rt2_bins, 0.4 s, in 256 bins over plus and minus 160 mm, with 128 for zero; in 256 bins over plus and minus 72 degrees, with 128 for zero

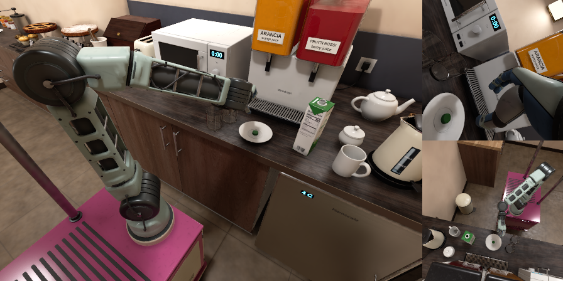R 693 -253 1036, 47 -20 -86, 81 49 33, 52, tips 13 7 105, 20 71 105, 5 72 105, -8 34 55, -18 33 50. Camera 52 -503 1462, 62 40 -67, 55 -84 0

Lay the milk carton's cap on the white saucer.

1 128 128 128 128 128 128 91 128 128 128 128 128 128 128 128 128 128 128 128 128 128 128
